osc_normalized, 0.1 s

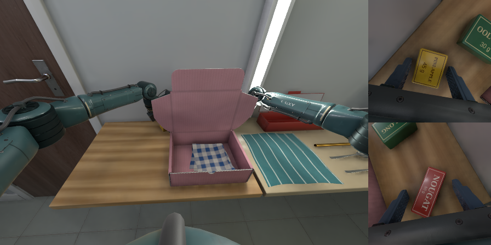R 590 -204 17, 15 54 -83, 97 -24 1, 81. L 618 49 17, 17 -27 -95, -86 -50 -1, 65. Base. Camera 116 -5 421, 79 -5 -61, -6 -100 0

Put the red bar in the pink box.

[0.000, -0.003, -0.001, 0.000, 0.000, 0.000, -0.42, 0.000, 0.000, -0.002, 0.000, 0.000, 0.000, -0.12, 0.000, 0.000, 0.000]
